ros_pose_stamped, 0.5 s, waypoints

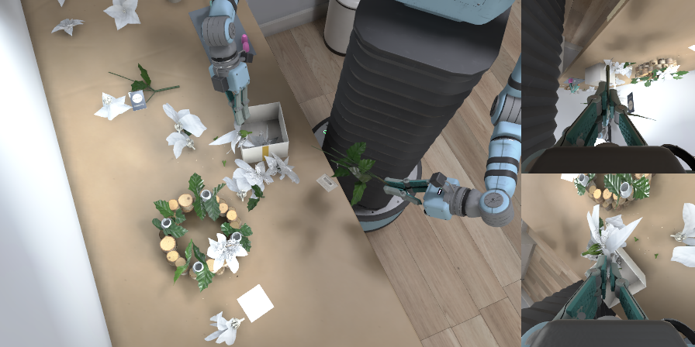R 346 -352 202, 31 31 -90, -13 -92 -37, 4. L 390 64 201, -8 -84 -54, 99 -11 2, 2. Camera 869 -62 1230, -35 -16 -92, -39 92 -1
right_pose: {position: {x: 0.3465, y: -0.3519, z: 0.2021}, orientation: {x: -0.969, y: 0.094, z: -0.143, w: 0.176}}
right_gripper: {position: 0.0042}
left_pose: {position: {x: 0.3901, y: 0.0637, z: 0.2008}, orientation: {x: 0.658, y: 0.579, z: -0.353, w: 0.328}}
left_gripper: {position: 0.0023}

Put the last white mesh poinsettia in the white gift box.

right_pose: {position: {x: 0.2960, y: -0.3371, z: 0.2149}, orientation: {x: -0.942, y: 0.257, z: -0.074, w: 0.204}}
right_gripper: {position: 0.0000}
left_pose: {position: {x: 0.4257, y: 0.1003, z: 0.2148}, orientation: {x: 0.722, y: 0.518, z: -0.275, w: 0.367}}
left_gripper: {position: 0.0004}
